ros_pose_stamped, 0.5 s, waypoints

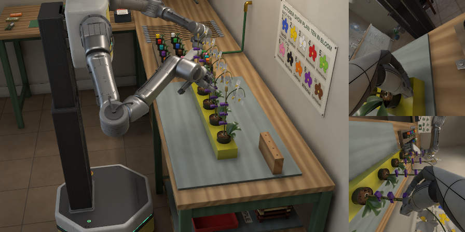R 535 -311 241, 70 5 -71, -7 100 1, 0, tips 18 42 122, 19 66 124, 7 49 67, -11 47 60. L 527 148 64, 11 -17 -98, 87 50 1, 0, tips 19 -46 120, 20 -55 121, 7 -49 67, -11 -47 60. Base. Camera 133 -1901 1163, 12 83 -54, 99 -16 -2
right_pose: {position: {x: 0.5352, y: -0.3113, z: 0.2406}, orientation: {x: -0.029, y: 0.924, z: 0.016, w: 0.380}}
right_gripper: {position: 0.0000}
right_thumb: {thumb_x: 0.0183, thumb_y: 0.0425, thumb_z: 0.1219}
right_index: {index_x: 0.0193, index_y: 0.0657, index_z: 0.1236}
right_middle: {middle_x: 0.0070, middle_y: 0.0492, middle_z: 0.0670}
right_ring: {ring_x: -0.0108, ring_y: 0.0473, ring_z: 0.0597}
left_pose: {position: {x: 0.5271, y: 0.1481, z: 0.0640}, orientation: {x: 0.498, y: 0.861, z: -0.047, w: 0.091}}
left_gripper: {position: 0.0000}
left_thumb: {thumb_x: 0.0190, thumb_y: -0.0458, thumb_z: 0.1204}
left_index: {index_x: 0.0203, index_y: -0.0547, index_z: 0.1211}
left_middle: {middle_x: 0.0073, middle_y: -0.0488, middle_z: 0.0675}
left_ring: {ring_x: -0.0108, ring_y: -0.0471, ring_z: 0.0600}
base: {forward: 0.0000, left: 0.0000, turn_left: 0.000}

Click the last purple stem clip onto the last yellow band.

right_pose: {position: {x: 0.5368, y: -0.3105, z: 0.2392}, orientation: {x: -0.029, y: 0.925, z: 0.017, w: 0.379}}
right_thumb: {thumb_x: 0.0184, thumb_y: 0.0415, thumb_z: 0.1219}
right_index: {index_x: 0.0195, index_y: 0.0667, index_z: 0.1237}
right_middle: {middle_x: 0.0070, middle_y: 0.0492, middle_z: 0.0669}
right_ring: {ring_x: -0.0108, ring_y: 0.0473, ring_z: 0.0601}
left_pose: {position: {x: 0.5230, y: 0.1501, z: 0.0928}, orientation: {x: 0.497, y: 0.861, z: -0.049, w: 0.092}}
left_thumb: {thumb_x: 0.0160, thumb_y: -0.0298, thumb_z: 0.1221}
left_index: {index_x: 0.0182, index_y: -0.0718, index_z: 0.1226}
left_middle: {middle_x: 0.0063, middle_y: -0.0488, middle_z: 0.0746}
left_ring: {ring_x: -0.0107, ring_y: -0.0459, ring_z: 0.0652}
base: {forward: 0.0001, left: 0.0000, turn_left: 0.001}
